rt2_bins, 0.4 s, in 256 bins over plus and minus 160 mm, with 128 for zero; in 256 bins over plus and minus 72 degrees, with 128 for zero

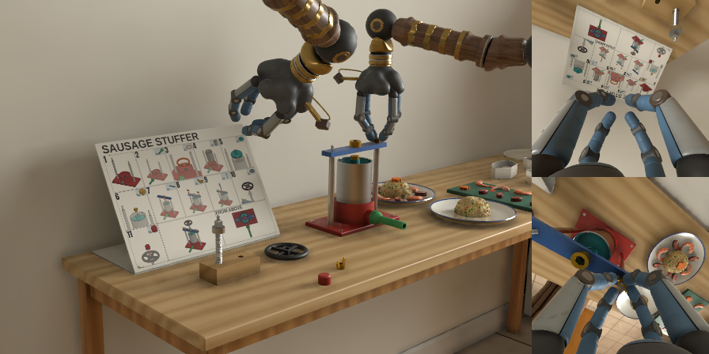R 608 -284 231, -1 0 -100, -37 -93 0, 23, tips 0 -21 179, 20 0 179, 7 22 179, -20 0 178. L 621 224 331, 79 -2 -61, -52 51 -69, 32, tips 0 26 179, 26 0 179, 0 -26 179, -26 0 179. Base. Camera -421 1427 591, 62 -75 -24, -77 -64 0

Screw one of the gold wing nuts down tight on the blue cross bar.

0 128 128 154 128 128 128 220 128 125 128 130 128 128 130 130 128 127 128 128 128 128 128 128 128 128 214 128 128 128 128 128 128 128 128 128 128 128 128 128 128 128
